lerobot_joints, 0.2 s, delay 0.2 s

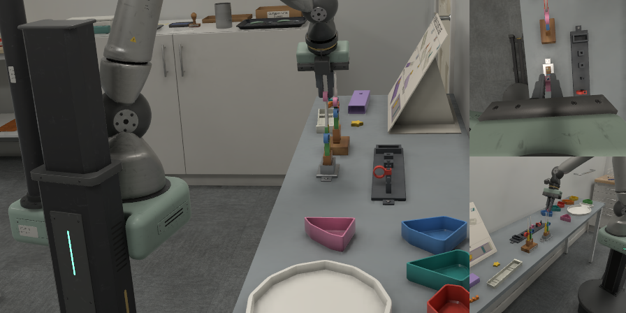R joints 51 11 -5 115 -149 -49 -88, 373 -328 202, 40 9 -91, 22 -98 0, 10. Torso joints 471. Base. Camera -1138 -810 582, 86 41 -31, 41 -91 -7
{"j1.pos": 50.5, "j2.pos": 11.3, "j3.pos": -4.9, "j4.pos": 114.8, "j5.pos": -148.6, "j6.pos": -48.9, "j7.pos": -87.8, "grip.pos": 9, "t1.pos": 471.0, "forward.pos": 0.0, "left.pos": 0.0, "turn_left.pos": 0.0}

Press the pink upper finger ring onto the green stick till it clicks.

{"j1.pos": 51.2, "j2.pos": 15.3, "j3.pos": -4.1, "j4.pos": 118.4, "j5.pos": -144.2, "j6.pos": -42.5, "j7.pos": -93.9, "grip.pos": 0, "t1.pos": 471.0, "forward.pos": 0.1, "left.pos": 0.1, "turn_left.pos": 0.0}
